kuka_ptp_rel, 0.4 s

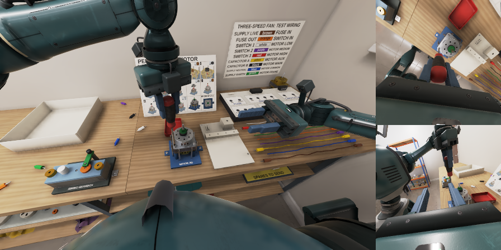R joints 90 92 -106 119 -1 63 -105, 326 -215 240, 0 100 0, 100 0 0, 48. L joints 107 14 -82 97 109 -99 -71, 382 -8 259, 0 0 -100, 40 -92 0, 29. Torso joints 382. Base. Head -10 45. Camera 110 -14 472, 70 -12 -71, -17 -99 0

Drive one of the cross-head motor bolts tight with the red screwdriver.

R: PTP_REL {A1 -0.08, A2 -0.05, A3 -0.09, A4 -0.07, A5 0.02, A6 0.02, A7 -0.17}
L: PTP_REL {A1 3.96, A2 0.24, A3 -4.50, A4 0.52, A5 3.16, A6 4.03, A7 48.14}
L: GRIP(0.1)
